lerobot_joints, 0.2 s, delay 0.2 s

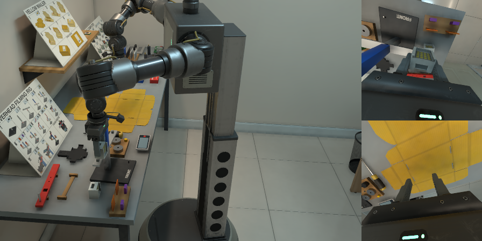R joints 96 69 -123 129 -67 -15 -13, 340 -421 187, 0 0 -100, -36 -93 0, 53. L joints 94 34 -117 120 -67 -9 -22, 426 237 196, 0 1 -100, 27 96 1, 50. Torso joints 861. Base. Camera 338 1418 1002, -16 -85 -50, -99 16 4
{"right_j1.pos": 96.2, "right_j2.pos": 69.2, "right_j3.pos": -122.9, "right_j4.pos": 128.6, "right_j5.pos": -66.6, "right_j6.pos": -14.8, "right_j7.pos": -13.5, "right_grip.pos": 48, "left_j1.pos": 93.9, "left_j2.pos": 33.9, "left_j3.pos": -116.6, "left_j4.pos": 120.4, "left_j5.pos": -67.5, "left_j6.pos": -9.3, "left_j7.pos": -21.9, "left_grip.pos": 45, "t1.pos": 861.4, "forward.pos": 0.0, "left.pos": 0.0, "turn_left.pos": 0.0}

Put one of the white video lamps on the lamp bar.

{"right_j1.pos": 96.2, "right_j2.pos": 69.3, "right_j3.pos": -122.9, "right_j4.pos": 128.8, "right_j5.pos": -66.7, "right_j6.pos": -14.8, "right_j7.pos": -13.3, "right_grip.pos": 48, "left_j1.pos": 93.4, "left_j2.pos": 33.8, "left_j3.pos": -116.6, "left_j4.pos": 120.2, "left_j5.pos": -67.2, "left_j6.pos": -9.6, "left_j7.pos": -22.1, "left_grip.pos": 36, "t1.pos": 861.4, "forward.pos": 0.0, "left.pos": 0.0, "turn_left.pos": 0.0}
